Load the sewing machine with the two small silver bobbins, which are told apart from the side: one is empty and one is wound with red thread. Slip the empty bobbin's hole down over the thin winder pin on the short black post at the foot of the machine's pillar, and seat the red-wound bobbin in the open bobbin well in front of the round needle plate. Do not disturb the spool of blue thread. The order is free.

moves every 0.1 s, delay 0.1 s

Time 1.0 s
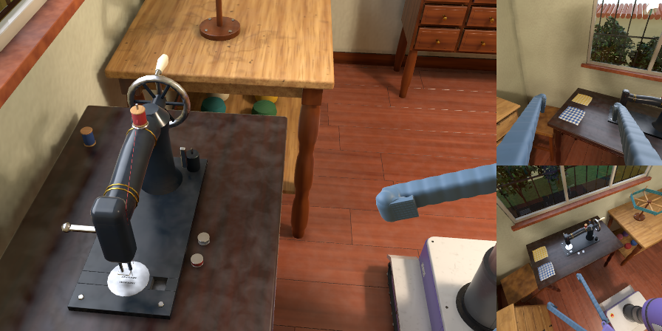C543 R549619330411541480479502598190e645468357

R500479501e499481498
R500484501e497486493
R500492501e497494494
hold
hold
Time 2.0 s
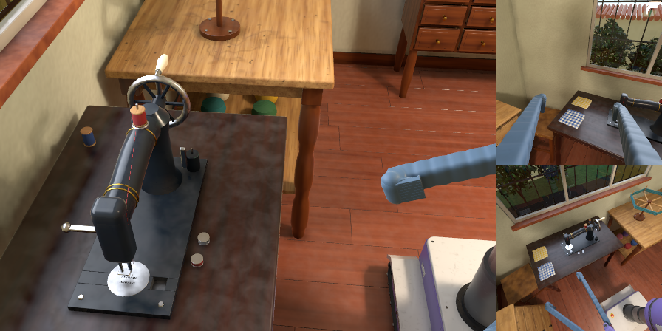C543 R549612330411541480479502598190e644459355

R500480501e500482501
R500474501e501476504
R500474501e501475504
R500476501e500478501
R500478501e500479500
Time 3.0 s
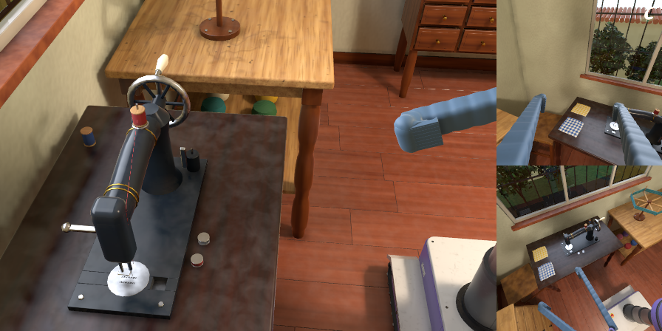C543 R549590330411541480479502598190e645438356

R500499500
hold
hold
R499499502500501500495
R495504507499508501500
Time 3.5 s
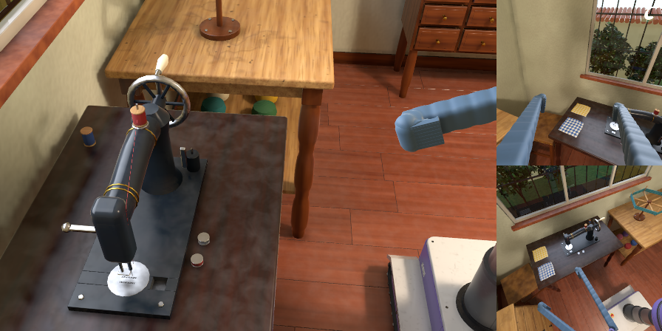C543 R549590330411541480479502598189e644438355

R491510513498516503492
R487515517496523504500
R485518520493528504492
R485519523489532502500
R486519523485535501495
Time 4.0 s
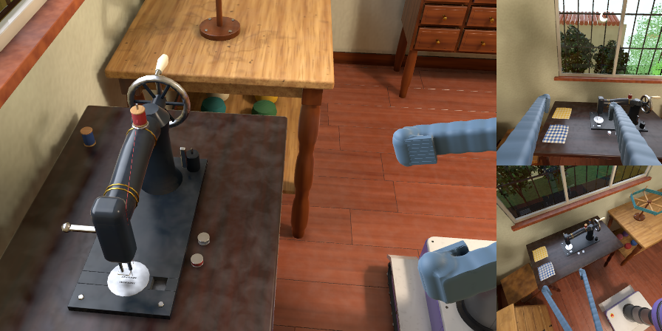C543 R542599340409537517524514596169e645453340

R488518521481535498500
R489517519477533495494
R489515520474530492500
R490514518473528491495
R490514516472528491500
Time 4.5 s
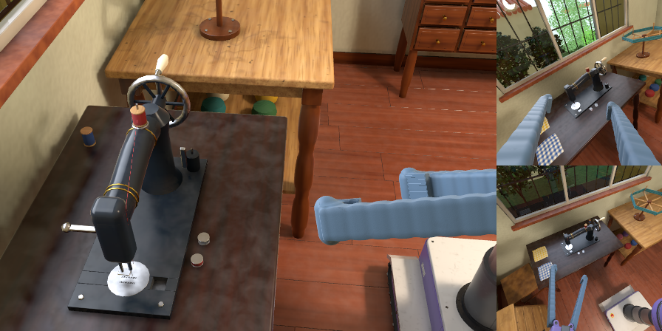C543 R536608349432557547572539557154e633454344

R491514515471527491495
R491513515472527492500
R490513517472529493494
R489515516473530493500
R488515516475531494494
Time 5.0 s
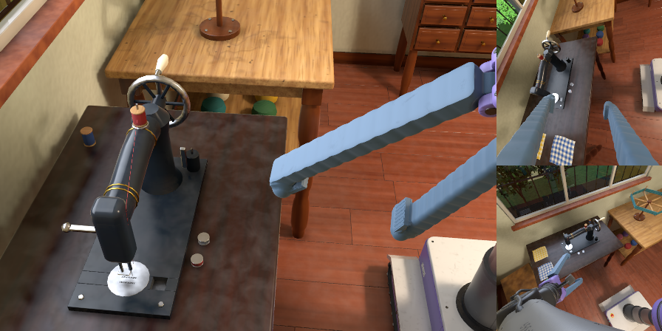C543 R531617357468587537591539486142e615443367

R488516517477532494500
R489516517478533494493
R488517518479535494500
R488516519481535494493
R489517518483535493500
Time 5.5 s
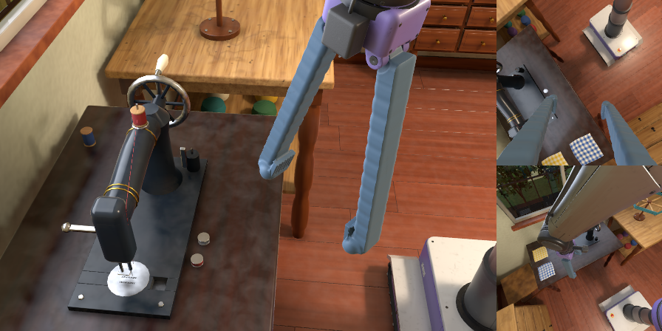C543 R523628367495600507557508418122e592443395

R488518518484536491494
R488518517484535490500
R488517517484535489494
R489516517484534487500
R489516516483534486494
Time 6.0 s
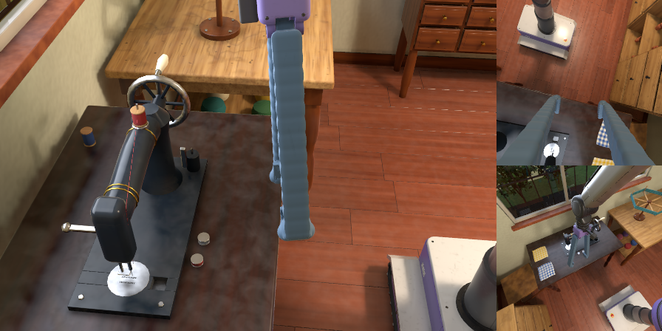C543 R517637375509597479497479402110e577451413

R489516516482533485500
R489515515480532484495
R490515514479531484500
R490514513478530484495
R491513512476529484500
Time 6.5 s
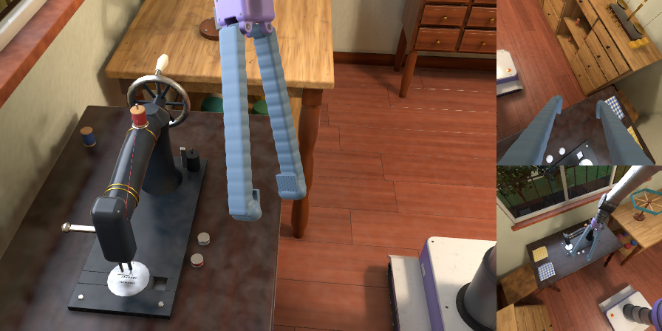C543 R510646383513579440434462435095e559470443

R490513513475529484494
R489514513476530485500
R490514513476531485494
R489515514478532486500
R486517515482533486491
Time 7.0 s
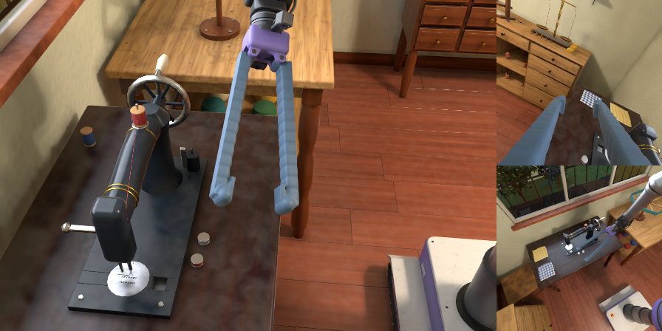C543 R503654391489545412404474499082e549500474

R486518516487534485500
R486520517492533485500
R485522518497531487490
R484524519501529488500
R483524519504528489491
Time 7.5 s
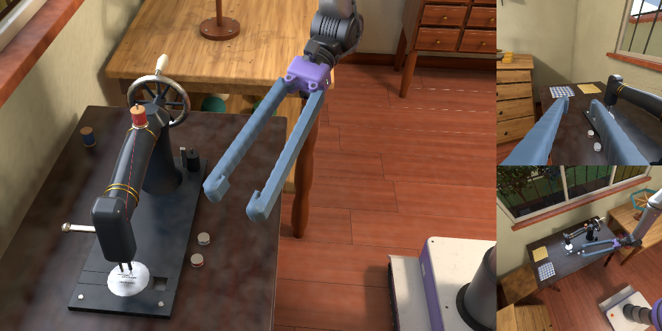C543 R494666402447539425419503558063e548516482

R483525518506526491500
R482527518508524493500
R482527517509522494496
R483527511508517496500
R484527505507512498500
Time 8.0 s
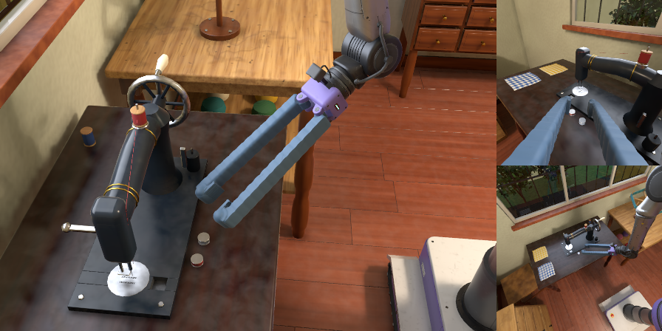C543 R484681412428554457451504587050e544516462

R487522500504507499500
R491516496
R495507495
hold
R500499498501501500500
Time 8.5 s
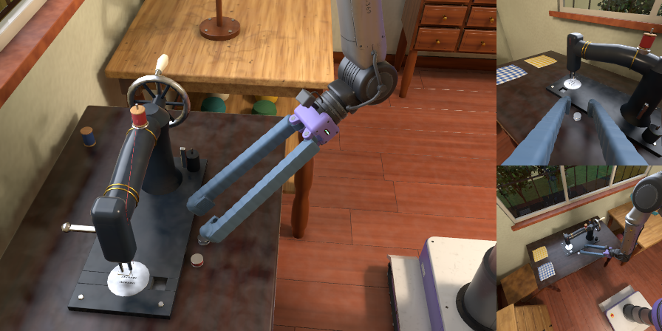C543 R478691413425557466459501591050e542523450

hold
hold
hold
hold
R500498500
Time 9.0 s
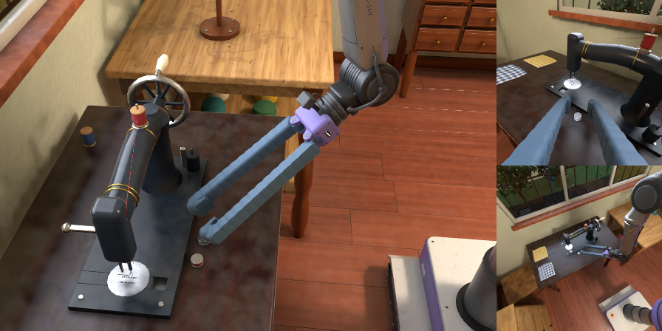C543 R479691412425557467459500591050e542523448

hold
hold
hold
R499504500
R498509499
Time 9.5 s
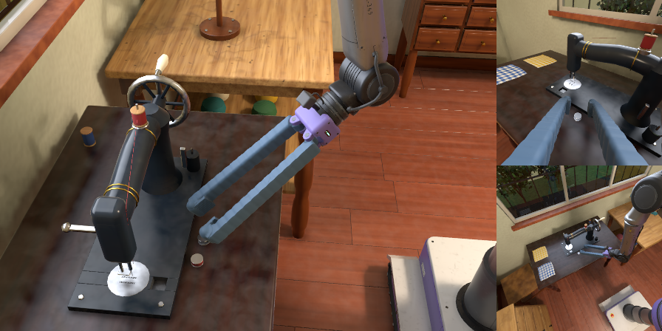C543 R478691412425557467459500591050e542522448

R497511499
R497511499500499500490
R497511499
R499511500500500500489
R500509500
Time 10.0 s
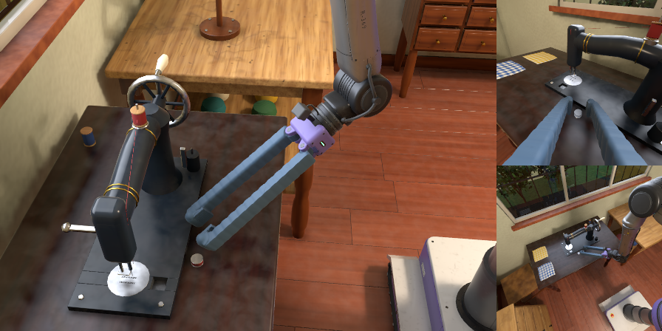C543 R477697412426557466458500591035e541529448

R500506500
R500503500
R501501500
hold
hold
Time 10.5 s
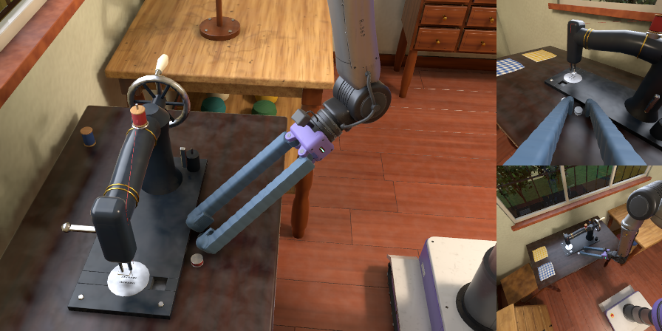C543 R477700412425557466459500591034e541532448

R500500500500500500479
hold
hold
hold
hold
hold
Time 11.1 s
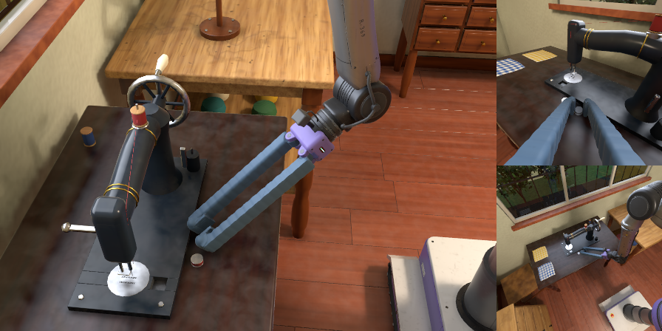C543 R477700412425557466459500591022e541532448

R500489501
R500477503
R503471514
R506472527
R510478539500500500500
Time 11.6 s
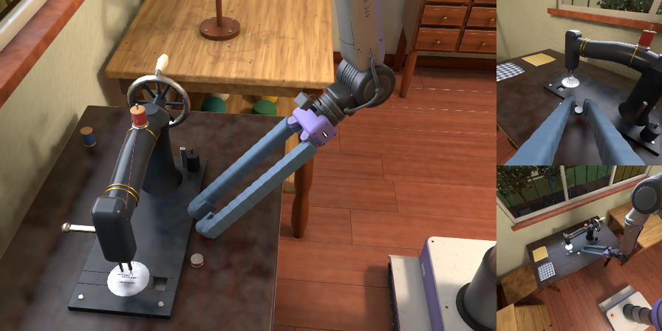C543 R478691416425557467459500591022e542524450

R512485546
R511489549499500500500
R508490550
R504490551499500500500
R499489551
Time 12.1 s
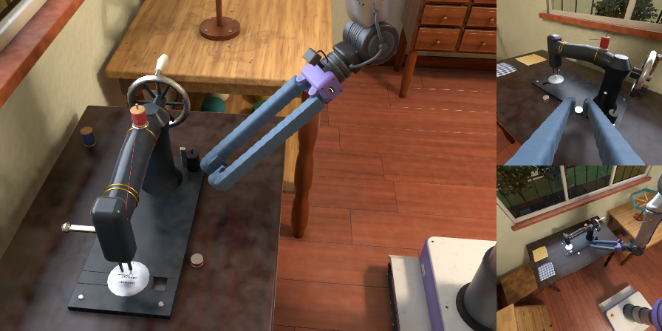C543 R483684442425557467460500592022e546516477

R495490548500501499500
R493492545501501499500
R488493534
R483495522
R482497508
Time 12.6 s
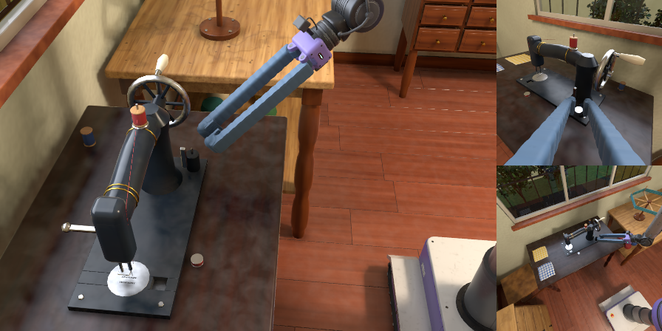C543 R478680465425557467460501592022e555511500

R485498498
R491498496501502500500
R498499498501501500500
hold
hold
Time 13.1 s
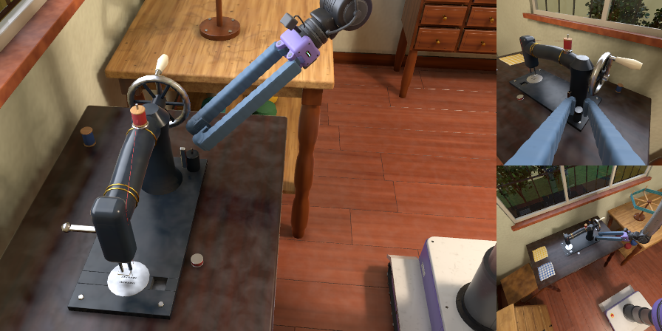C543 R473679465425558468461500592022e554509498

hold
hold
hold
R500499499
hold
hold
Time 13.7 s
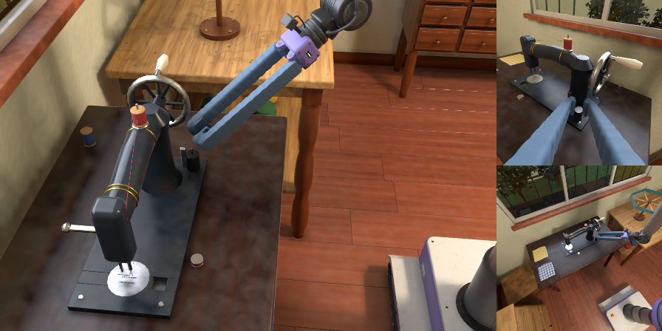C543 R473679465425558468461500592022e554510498

hold
R499499500
R497499499
R495498498
R495498498
R495498499
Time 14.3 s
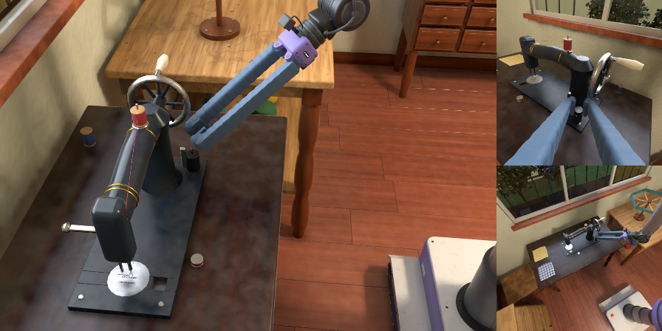C543 R471679464425558468461500592022e554510497

R494497499
R494498499
R495499499
R497500499
R498502499
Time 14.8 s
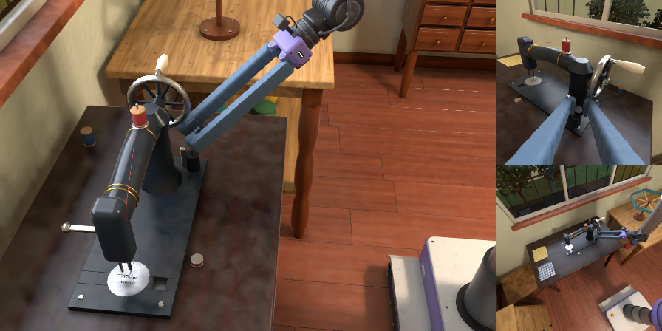C543 R469679464425558468461500592022e553509495

R499504499
R500505499
R500504500
R500504500
R500499500
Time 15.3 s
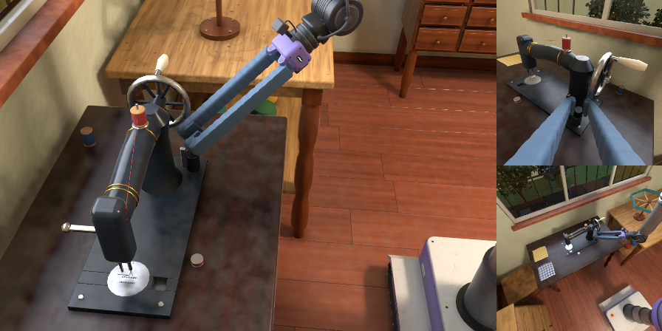C543 R468681464424557468461500592022e553512495

hold
hold
hold
hold
hold
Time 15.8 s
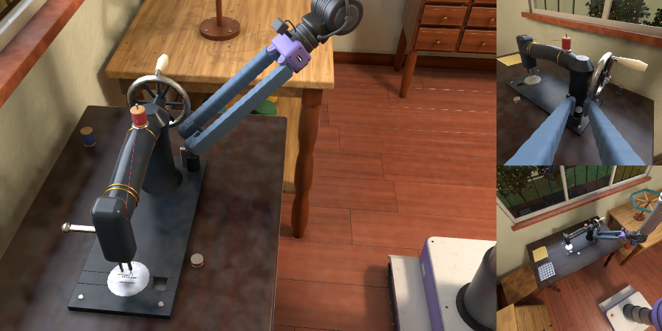C543 R468681464425558468461500592022e553511495

R500498500
R499497500
R499497499
hold
R500499499
R500501499
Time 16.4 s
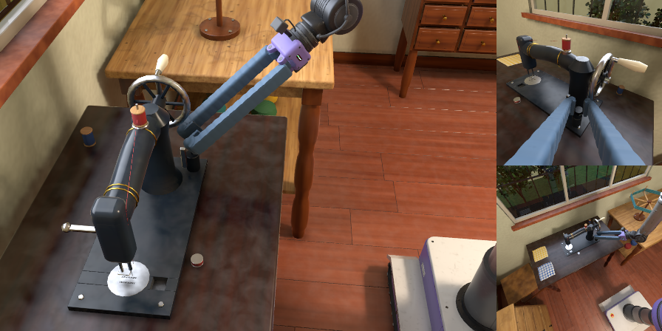C543 R468680463425558468461500592022e553511495

R500504499
R500505500
R500504500
R500504500
R500504500
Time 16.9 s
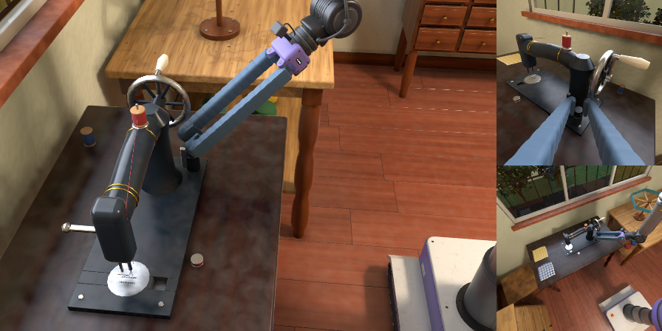C543 R468683463425558468461500592022e552513495

R501504500
R501502500
hold
hold
hold
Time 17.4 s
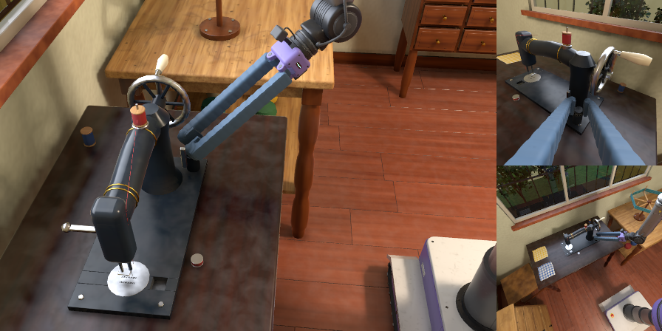C543 R468685463425558468461500592022e552515495

R500499500500500500510
R500499500500500500509
hold
hold
hold
hold
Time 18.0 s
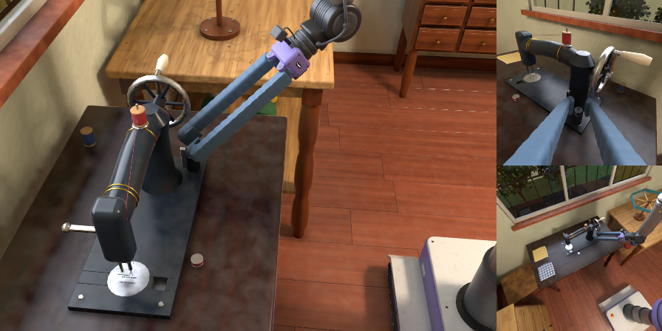C543 R468685463425558468461500592031e552515495

R510498504
R521497508
R530494508
R535493502500499499504
R527497479501498496500
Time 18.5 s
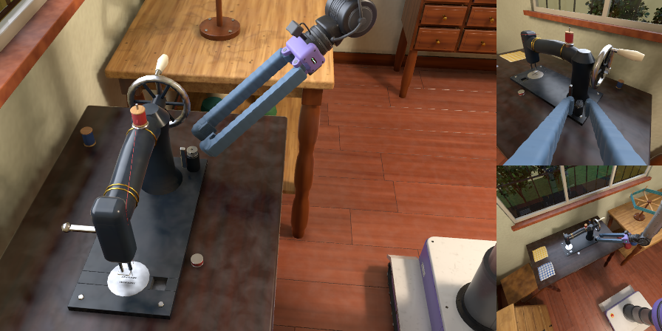C543 R478683466425558469461500592031e554514499

R516502458502496494507
R508506447503496494500
R505506446503496494504
R503506447503496493500
R499507448503496493503
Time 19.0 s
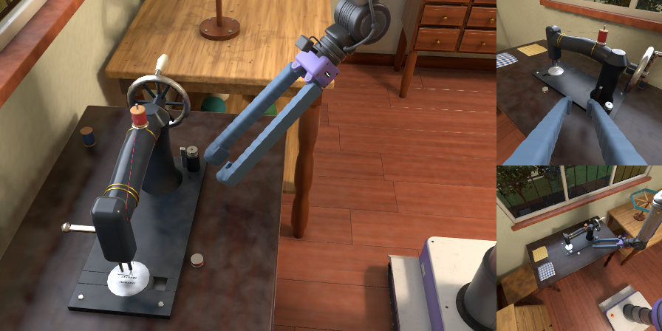C543 R486685442433566467455499590043e549508482

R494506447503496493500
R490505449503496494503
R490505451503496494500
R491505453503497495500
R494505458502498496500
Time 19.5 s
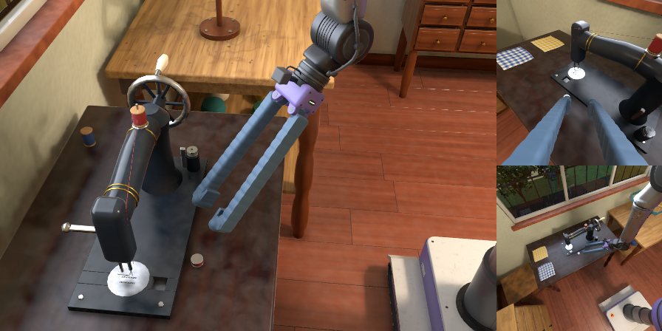C543 R482689414443575467449500586049e546502451

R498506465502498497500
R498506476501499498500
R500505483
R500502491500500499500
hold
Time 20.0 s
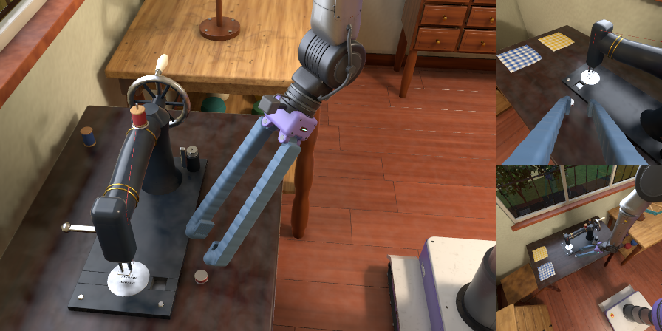C543 R481693398447579468448500585049e547502434

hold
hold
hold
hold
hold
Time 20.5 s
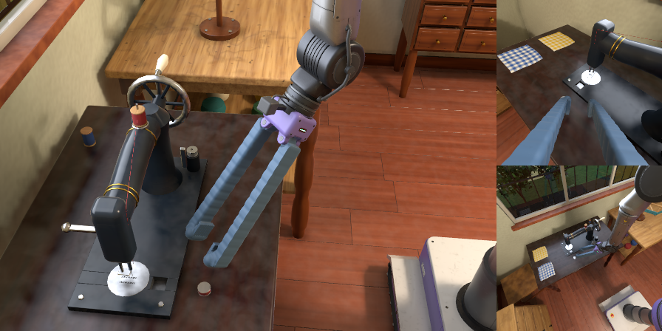C543 R481693398448579468447500585049e547501433

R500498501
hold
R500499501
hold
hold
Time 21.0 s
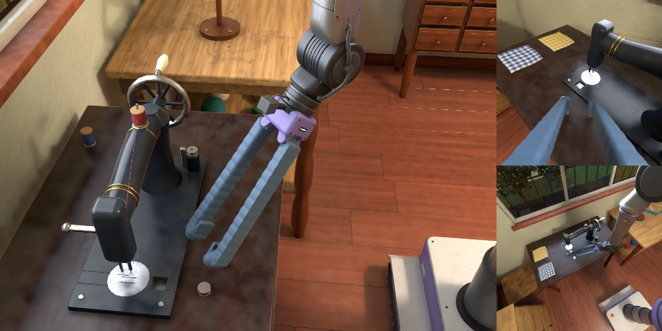C543 R481693399448579468447500585049e547501433

R500499490
R499499479
R499500471500499501500
R500500469
R500499475
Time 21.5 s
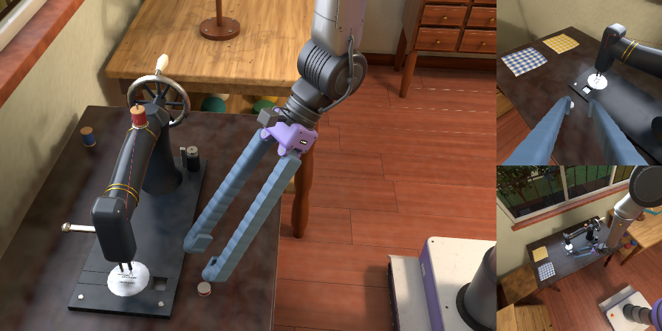C543 R480693389448579467447500585049e547502427

R500499482
R500499490
hold
hold
hold
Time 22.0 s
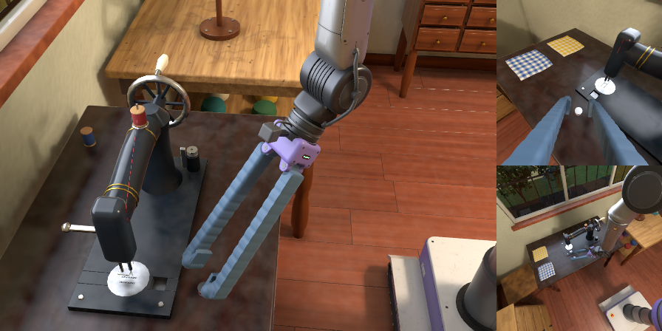C543 R481693382448579467447500585049e549503419

R497503500
R495509498500500500492
R496512498
R498512499500500499486
R499510500
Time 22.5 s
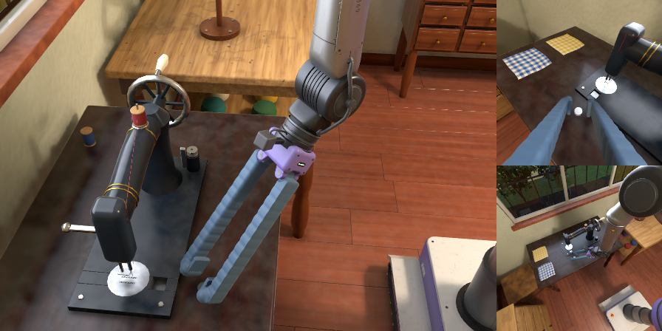C543 R479698381448579467447500584036e548506419

R500507501
R500504501
R500501500
hold
hold
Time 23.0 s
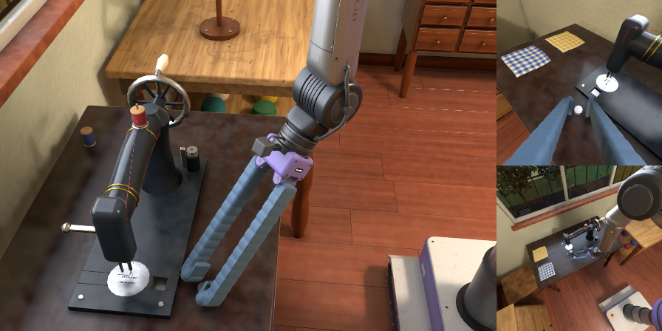C543 R479701381448579467447500585034e547510418

R500501500500500500490
R500501500500500500490
R500501500500500500484
hold
hold
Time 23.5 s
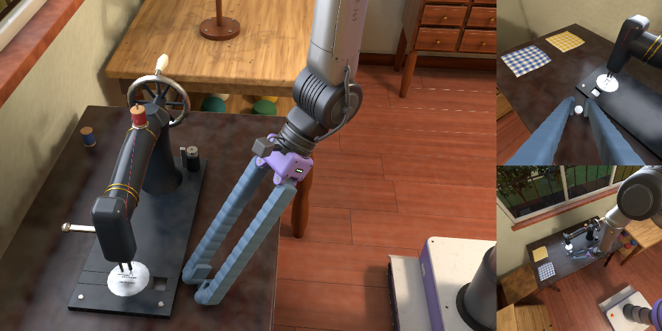C543 R479701381448579467447500585024e547509418

hold
hold
hold
R500491501
R498481501500501500500
R492474502500502500500
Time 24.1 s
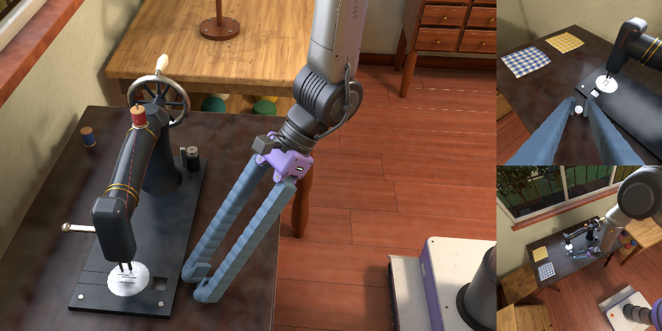C543 R478698381448579467447500585022e547508418

R484474504500502500500
R474483507500503500500
R468492510500505500500
R470500508500505501500
R475504504500504501500
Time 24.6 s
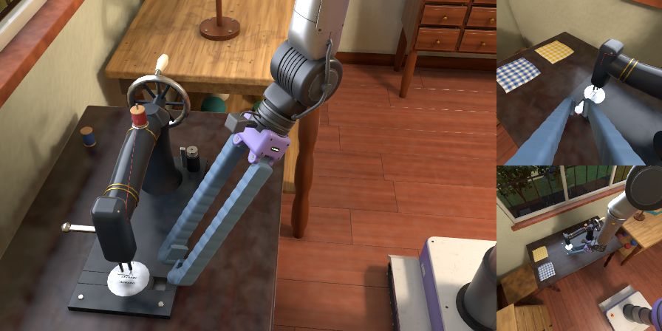C543 R466690384446579470452501588022e549501420

R483506501
R490506499
R496504498
hold
hold
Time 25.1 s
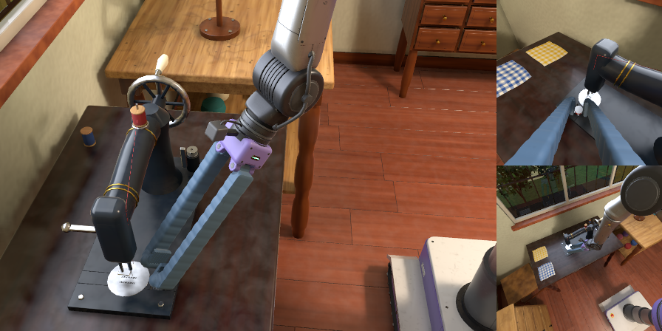C543 R459693384445579472454500589022e547506420

hold
hold
R499500500
R497500499
R497501498
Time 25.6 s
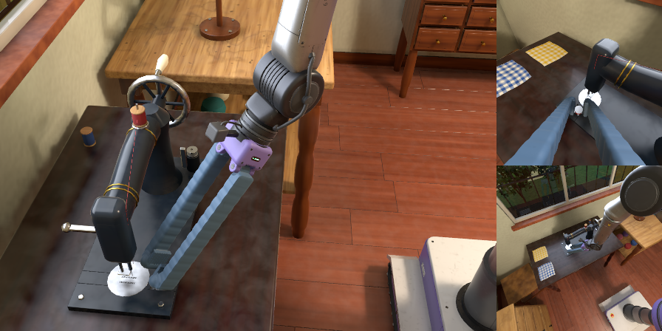C543 R459694384445579472454500589022e547506420

R497501498
R497501499
R498502499
R498502499
R499502500
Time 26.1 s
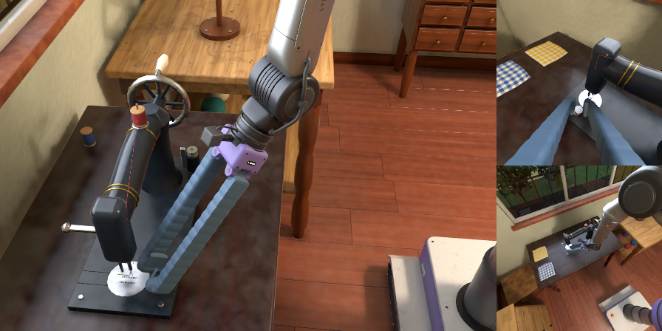C543 R457695383445579472454500589022e547508419

R500503500
R500503500
R501503501
R501503501
hold
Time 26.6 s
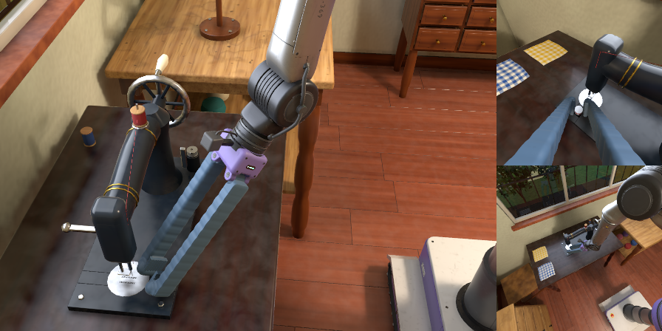C543 R457697383445579472454500589022e547510419

R500499500
hold
hold
hold
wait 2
R500499501500500500510
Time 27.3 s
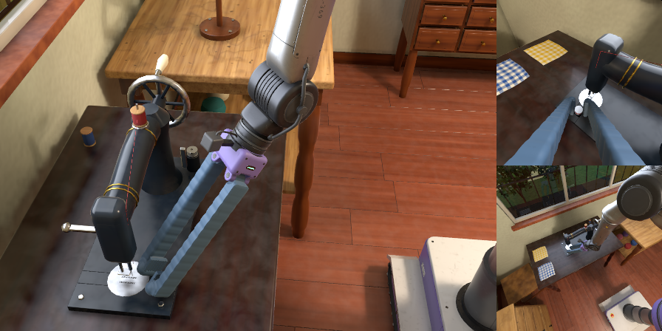C543 R457697383445579472454500589022e547510419

R500499501500500500508
R501498500
R503492501
R506482503500500500512
R512473507
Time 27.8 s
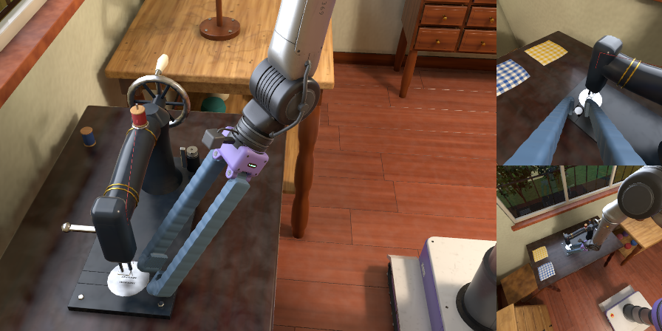C543 R458695383445579472454500589030e547509419

R519466511500500500524
R525465513
R528465514500500499509
R526469512
R522475510500500499504
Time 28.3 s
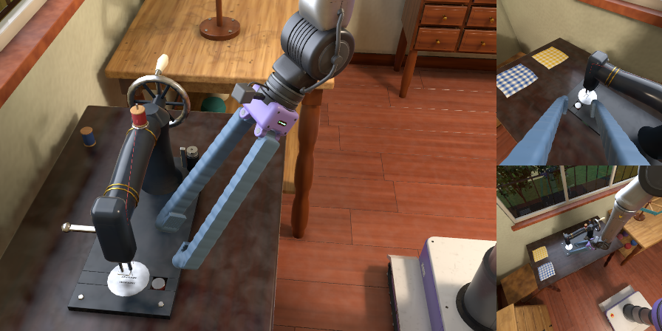C543 R470677390444578472455500589066e552490423

R517482508
R513486506
R507492503
R502496501
hold
